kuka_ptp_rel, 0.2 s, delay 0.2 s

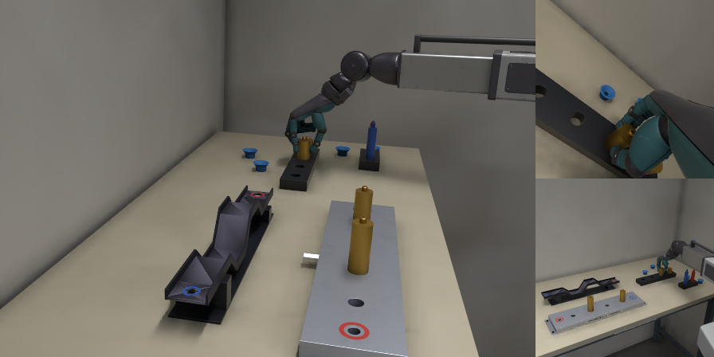R joints -12 88 168 9 -52 -14, 781 189 872, 0 0 -100, 92 39 0, 23, tips 15 26 121, 24 64 123, 6 64 123, -8 30 75, -18 31 67. Torso joints 593. Base. Camera 122 1294 1214, 54 -78 -32, -81 -58 4

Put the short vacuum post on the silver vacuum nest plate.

PTP_REL {A1 0.06, A2 2.44, A3 -0.1, A4 -0.22, A5 -2.42, A6 0.38}
GRIP(7.3)
SET_thumb({thumb_x 0.9, thumb_y -0.7, thumb_z 1.1})
SET_ring({ring_x 0.2, ring_y -0.8, ring_z -2.9})
SET_little({little_x -1.0, little_y -1.0, little_z -2.9})
